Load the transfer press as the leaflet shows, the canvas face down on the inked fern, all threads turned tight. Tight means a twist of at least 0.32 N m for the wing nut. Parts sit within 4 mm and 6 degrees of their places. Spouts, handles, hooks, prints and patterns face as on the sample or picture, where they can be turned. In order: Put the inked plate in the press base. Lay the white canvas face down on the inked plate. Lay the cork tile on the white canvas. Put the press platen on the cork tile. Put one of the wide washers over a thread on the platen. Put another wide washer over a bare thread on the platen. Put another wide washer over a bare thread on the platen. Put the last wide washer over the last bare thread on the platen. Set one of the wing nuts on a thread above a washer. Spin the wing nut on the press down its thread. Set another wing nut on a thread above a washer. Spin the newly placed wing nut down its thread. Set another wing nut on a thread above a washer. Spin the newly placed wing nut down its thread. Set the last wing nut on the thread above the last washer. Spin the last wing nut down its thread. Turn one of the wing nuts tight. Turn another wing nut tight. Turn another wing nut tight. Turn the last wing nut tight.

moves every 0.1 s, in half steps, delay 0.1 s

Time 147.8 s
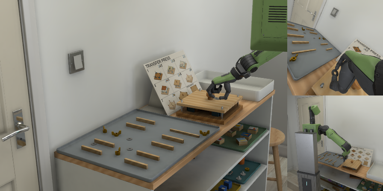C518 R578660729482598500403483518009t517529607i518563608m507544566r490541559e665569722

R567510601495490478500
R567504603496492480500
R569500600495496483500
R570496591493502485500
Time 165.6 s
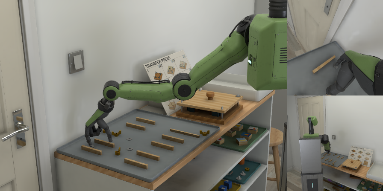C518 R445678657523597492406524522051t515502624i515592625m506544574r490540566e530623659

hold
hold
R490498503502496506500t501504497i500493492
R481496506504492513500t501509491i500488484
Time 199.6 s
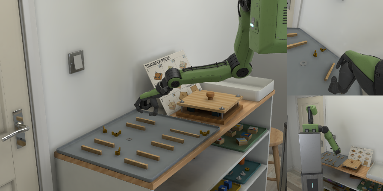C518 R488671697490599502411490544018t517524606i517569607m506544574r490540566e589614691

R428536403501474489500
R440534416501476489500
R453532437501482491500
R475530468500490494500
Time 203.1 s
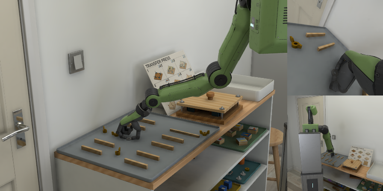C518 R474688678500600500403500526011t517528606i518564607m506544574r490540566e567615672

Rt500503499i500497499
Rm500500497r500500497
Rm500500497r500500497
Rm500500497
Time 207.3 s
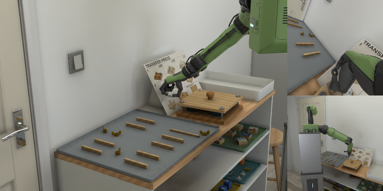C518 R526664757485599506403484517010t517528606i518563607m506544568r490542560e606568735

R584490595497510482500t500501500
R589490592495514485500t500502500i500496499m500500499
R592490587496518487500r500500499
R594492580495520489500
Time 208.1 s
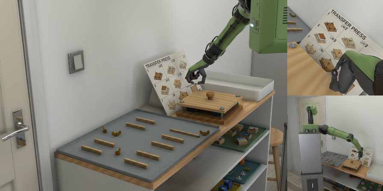C518 R562661791500600500408500540010t517529607i518563608m506544567r490542559e609564736

R522512510499510504500
R507504502501504502500
hold
hold
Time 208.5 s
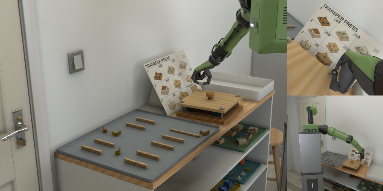C518 R566663792497600500411497545010t517529607i518563608m506544568r490542560e610567734

hold
hold
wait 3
R497504499502504499500
R497508499502508499500
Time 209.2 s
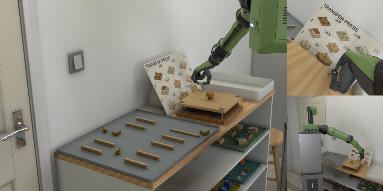C518 R566663793497600500411498545010t517529607i518563608m506544568r490542560e610566734

R497512499503510501500
R497512499501510502500
R497510499501510502500
R497510499502510499500
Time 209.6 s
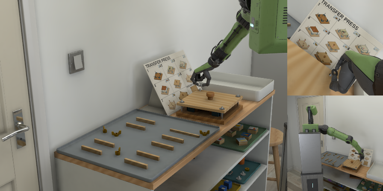C518 R565665792497600502414497551010t517529607i518563608m506544568r490542560e611568734

R497512499502510499500
R499510498502512499500
R499508498501510502500
R500506500501508502500
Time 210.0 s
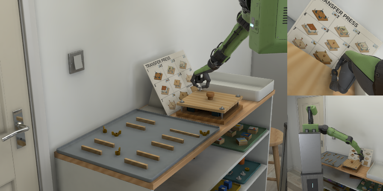C518 R565667792497600503419496558010t517529607i518563608m506544568r490542560e611569733

R500506500
R502504499502504499500
R500506500
R500504500500502500500
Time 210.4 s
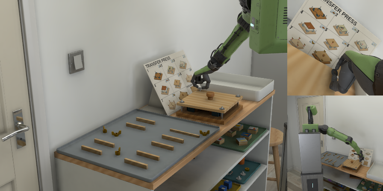C518 R565668792497600504421495561010t517529607i518563608m506544568r490542560e612570733

hold
hold
hold
hold
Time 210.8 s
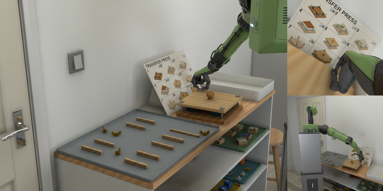C518 R565669792497600504421495562009t517529607i518562608m506544568r490542560e612570733

R497500499
hold
hold
R497504497500502500500t500501499i500499499
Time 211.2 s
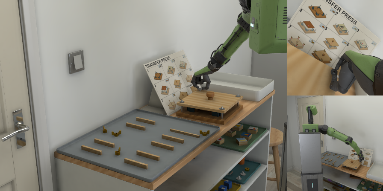C518 R565669792497600504421495561009t517529607i518562608m506544568r490542560e612570733

R497510497501506502500t501500500i500499500
Rt500498500i500501500
R500500500t500497501i500503500
R501492502499496498500t499496500i499505500
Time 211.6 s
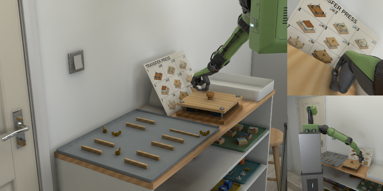C518 R565670792496600504423494563011t517527607i518564608m506544568r490542560e612572732

R501484502499492496500i499506500m500500503r500499502
R500480500497490497500t500498499m500500504r500499504
R500482500497490497500m500500505r500499504
R500482500497488497500r500500503
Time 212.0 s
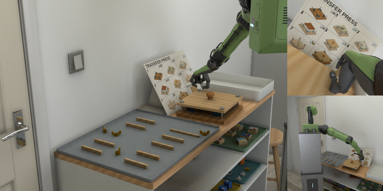C518 R565667792498600502419497558017t517524607i517569608m506544572r490540564e611568734

R500482500497488499500r500500502
R501482502497486499500m500500501
R498478501497486499500
R500476500497484497500
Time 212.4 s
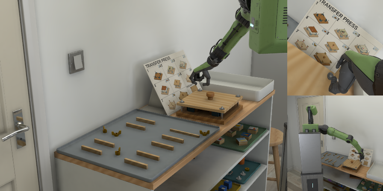C518 R564663793499600500413499550018t517524606i517570608m506544574r490540566e610565735

R500478500497484497500
R499480498497486499500
R499484498496488499500
R501490497
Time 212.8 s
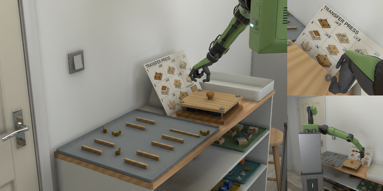C518 R565659792501600498409501541018t517524606i517570608m506544574r490540566e608562736

hold
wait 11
Rt500500501i500501502
Rt501495507i499507509
Rt502483516i498520516
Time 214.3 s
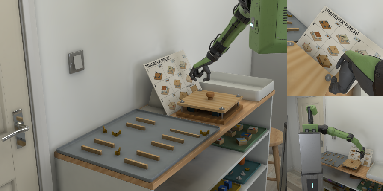C518 R565658792501600497408502540023t517521611i516575615m506544574r490540566e608562736

R500498500t499472516i498526514
Rt500472508i500525505
Rt498481500
Rt498491498i501507498
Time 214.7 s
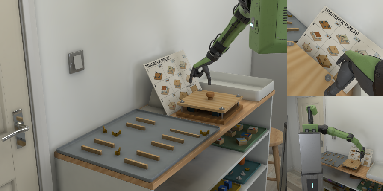C518 R565658792501600497408502540067t517492624i515603624m506544574r490540566e608562736

hold
hold
hold
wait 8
R487492493502494493500t500513502i500487502
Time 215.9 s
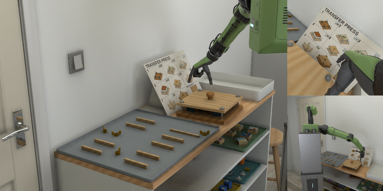C518 R565658792501600497408502540071t515488623i515605624m506544574r490540566e608562736

R472484485503488489500t500518502i500481502
R453490471503486489500t500516501i500484501
R442500453501488491500t500512500i500488500
R427508433502490493500t500512500i500488500
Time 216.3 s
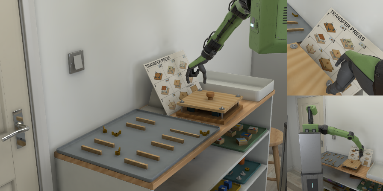C518 R554657785509600499405509531040t515509624i515584625m506544574r490540566e602555739

R418510419501492497500t500514500i500488500
R417508408501496502500t500511500i500488500
R420504403500498506500t500509500i500488500
R425500400499500509500t500509500i500489500
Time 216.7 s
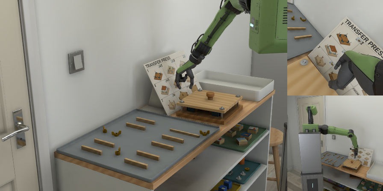C518 R539658768508600500404507528021t515521625i515570626m506544574r490540566e595550740

R437496398499504509500t500510500i499495500
R458498406499508509500t500500499i500498500
R482500414500512506500t501509497i502488497m500500499r500500499
R509508426501518504500t500503500i500498500m499500500r500500501
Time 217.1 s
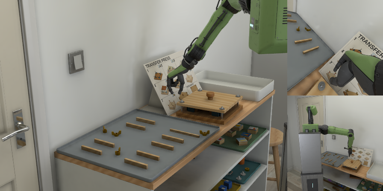C518 R529658748503600500406502534009t515528624i516562625m507544574r490540565e594550740

R528512435501522502500t501508499i501493498m500500499r500500499
R543516443500524500500t501516495i502486494m500500497r500500497
R553516448499528498500t499498501i499504501m500500501r500500501
R558516451499530496500r500500502
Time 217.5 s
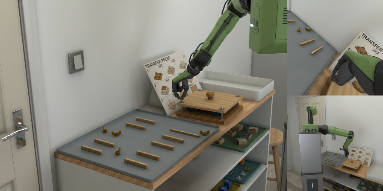C518 R537661735503600500414502550000t516539622i517553622m506544572r490540564e602556739

R560514450499532496500m500500502
R559512448499534496500
R557510447499536496500
R552506446497538497500
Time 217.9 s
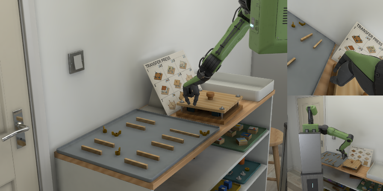C518 R549664724505600498429505570007t515531625i515562625m506544574r490540566e615566734

R549504443495540497500
R544506440494542495500
R539506438494544495500
R534506433492544494500
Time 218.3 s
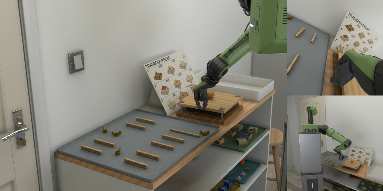C518 R559665712506600493454509588007t515531625i515562625m506544574r490540566e627580723

R528506428489546493500
R519510425487546491500
R509516422487546491500
R498522427486542490500
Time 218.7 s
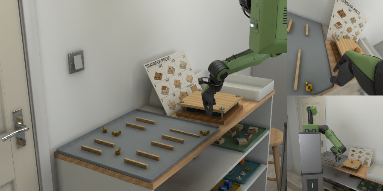C518 R563667696506598482486519597007t515531625i515562625m506544574r490540566e632598704

R490528434486536490500
R485530450489526491500
R486528467491516492500
R491518484
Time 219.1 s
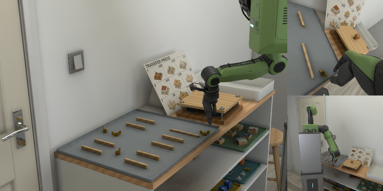C518 R560673685508596473508527596007t515531625i515562625m506544574r490540566e627609690

R496506495497502499500
hold
hold
hold
hold
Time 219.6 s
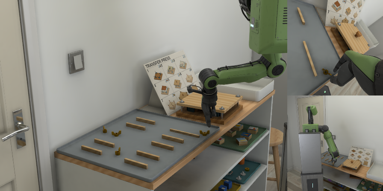C518 R560673684509596472509527596007t515531625i515562625m506544574r490540566e626610689

R501500502
R501500502500500500500
R501500502
hold
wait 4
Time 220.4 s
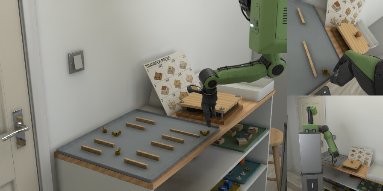C518 R560673684509596472509527596007t515531625i515562625m506544574r490540566e626610689

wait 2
R498516501498502501500
R498530501498504501500
R500530500498504501500
R500524500498502501500
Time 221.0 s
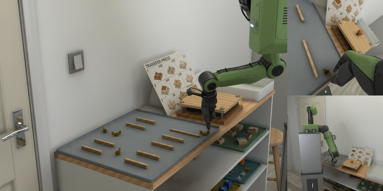C518 R560678684508595471511528595007t515531625i515562625m506544574r490540566e626611688

R500520500
R502518499498500501500
R502512499
R502504499
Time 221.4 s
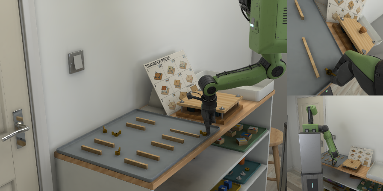C518 R560682684507595470511529595007t515531625i515562625m506544574r490540566e626611687

hold
hold
Rt500506500i500496500
Ri501495500
Rt501506500i501495500
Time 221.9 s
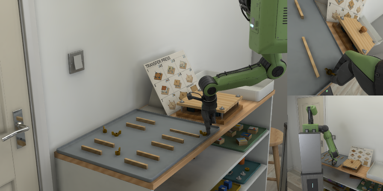C518 R560682684507595470511529595002t515535625i516559626m506544574r490540566e626611687

Rt501506500i501495500
Rt500505500i500495500
Ri500494500
Rt500504498i500496498r500500499
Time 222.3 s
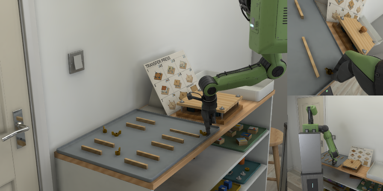C518 R560682684507595470511529595000t515539625i516556626m506544574r490540566e626611687

Rt501506497i501494497m500500497r500500497
hold
Rt501508498i501492498m500500497r500500497
Rm500500497r500500497
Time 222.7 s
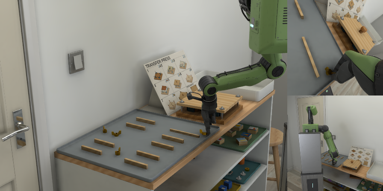C518 R560682684507595470511529595000t515540624i516555626m506544571r490541563e626611687

R500494500
R500488500m500500497r500501497
R500482500502500499500
R499478498
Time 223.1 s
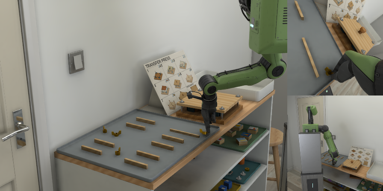C518 R560680684507595470511529595000t515540624i516555626m506544568r490541559e626611687

R497468499503498501500
R500462500
R500460500503498501500
R500464500502498499500
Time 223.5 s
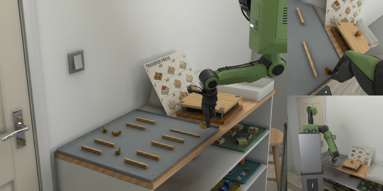C518 R560672684507596472509527596000t515540624i516555626m506544567r490541559e627610690

R499476498502500499500
hold
hold
hold
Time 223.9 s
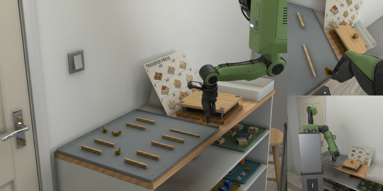C518 R560669684507596473509526596000t515540624i516555626m506544567r490541559e626609690

R509488510503496501500
R519474521507492502500
R531466541511490503500
R542464556517488501500
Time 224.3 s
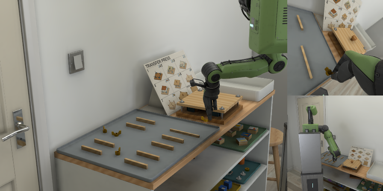C518 R563665689507597478504521598000t515540624i516555626m506544567r490541559e630604697

R553462569521486500500
R558460578523484499500
R557464577520484498500
R553472569517484495500
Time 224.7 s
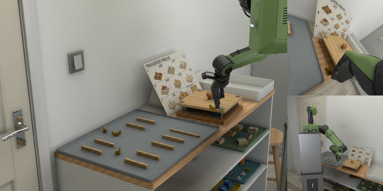C518 R575657705509599494493507600000t515540624i516555626m506544567r490541559e634584716

R546482561515486493500
R540490555511490495500
R532502542507498496500
R523510533506502498500
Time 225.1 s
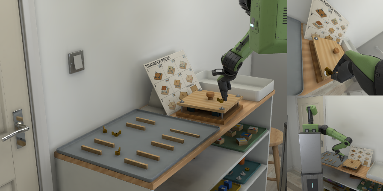C518 R584655717513599503486499599000t515540624i516555626m506544567r490541559e630566729

R512510519
hold
hold
hold
hold
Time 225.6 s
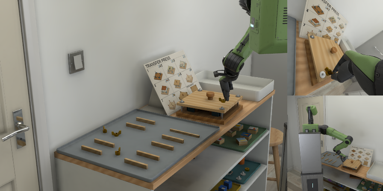C518 R586656720513599504487498599000t515540624i516555626m506544567r490541559e629565729

hold
R501498497
R499498498500500500500
hold
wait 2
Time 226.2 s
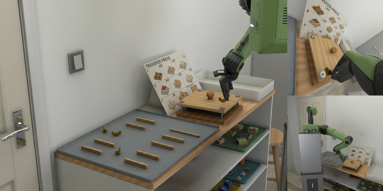C518 R586656719513599504487498599000t515540624i516555626m506544567r490541559e629565729

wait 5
R500506500500502500500
R498514501500504500500
R496518501499504498500t502506498m500500499
R496516501499504498500
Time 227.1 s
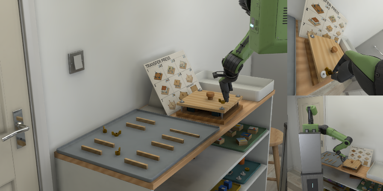C518 R585658720514599504489498599000t515540624i516555626m506544567r490541559e631569727

R498514501500506500500
R498514501500506500500
R500508500500504500500
R499502498
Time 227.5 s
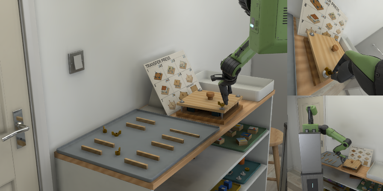C518 R585661720514599503493498600000t515540624i516554626m506544567r490541559e633573724

hold
hold
R500502500500502500500
R500504500
hold
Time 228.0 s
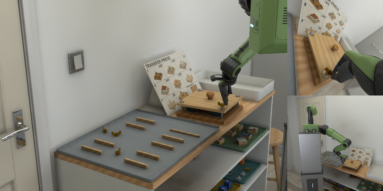C518 R585662720514599503494498600000t515540624i516554626m506544567r490541559e633574723

hold
R499500498500502500500
R499502498
hold
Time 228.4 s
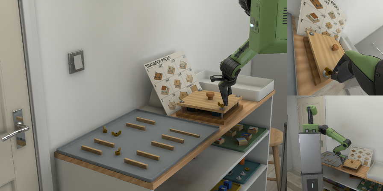C518 R585662719514599503495498600000t515540624i516554626m506544567r490541559e634574723

hold
R503500501
hold
R501502502
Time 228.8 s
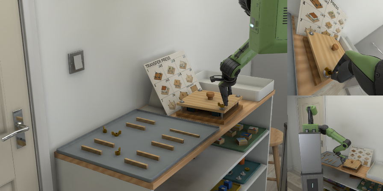C518 R585662720514599503495498600000t515540624i516554626m506544567r490541559e634574723

R498502501
R497504499500502500500
R499506498500504500500
R499504498500504500500
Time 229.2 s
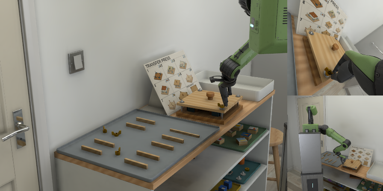C518 R585663720514599503496498600000t515540624i516554626m506544567r490541559e634575722

R499502498
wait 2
Rt501505499i501493498
Rt500502500i500498500
R499500498500502500500t500499500i500501500
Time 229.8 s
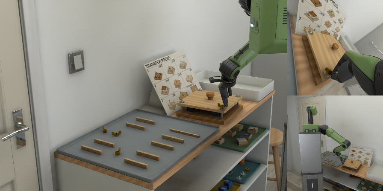C518 R585663720514599503497498600000t515540624i516555626m506544567r490541559e634576722

R499500496t500498500i500502500
R499502496499502503500t501496500i500503499
R498500494499502503500t500495500i499505500
R498498494499504503500t500488500i498516499m500500504r500499503
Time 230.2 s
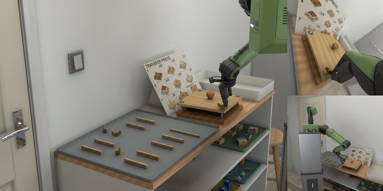C518 R585663719513599502499498600000t515537625i516557627m506544567r490541559e634577721

R498498492499504503500t500482500i499520498m500500505r500499505
R498498492499504503500t500476500i500523499m500500505r500499505
R495498491499506503500t500481500i500516500m500499503r500500504
R495498491499506503500m500500503
